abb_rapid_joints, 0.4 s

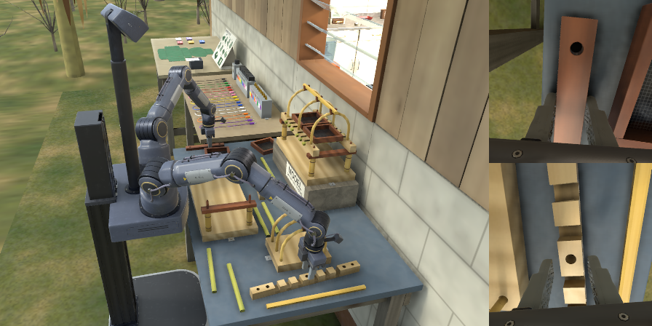R joints 28 58 -15 53 1 62 -41, 536 -512 58, -1 10 -99, 9 -99 -10, 37. L joints 49 47 -4 77 -14 41 -42, 376 592 15, 0 0 -100, 1 -100 0, 29. Torso joints 573. Base. Camera 53 -1481 1093, 22 84 -50, 97 -24 1
T_ROB_R: MoveAbsJ [28.4,58.2,-14.5,52.6,0.6,62.2,-40.7], vmax, fine, tool0;
T_ROB_R: g_MoveTo 36.5;
T_ROB_L: MoveAbsJ [49.1,47.1,-4.2,77.3,-13.9,40.6,-41.9], vmax, fine, tool0;
T_ROB_L: g_MoveTo 29.1;
Set_torso [572.9];
Set_base [0.0,0.0,0.0];

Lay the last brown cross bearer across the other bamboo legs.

T_ROB_L: MoveAbsJ [47.2,42.1,-4.6,81.3,-14.1,42.0,-40.5], vmax, fine, tool0;
T_ROB_L: g_MoveTo 0.0;
Set_base [0.0,-0.2,0.0];
